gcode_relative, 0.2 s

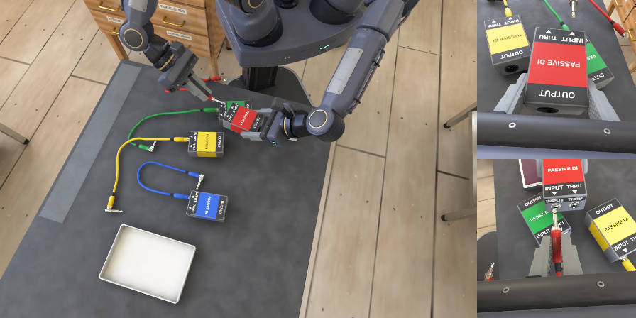R 278 -394 108, 52 52 -68, 71 -71 0, 11. L 397 -299 79, -56 -55 -62, -70 71 0, 65. Camera 726 -466 766, -33 13 -93, 35 94 1

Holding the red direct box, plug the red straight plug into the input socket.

T1 G91 G1 X3.3 Y3.6 Z-1.4 A0.0 B0.0 C0.0 S0.0
T2 G91 G1 X0.0 Y0.0 Z0.0 A0.0 B0.0 C0.0 S54.9
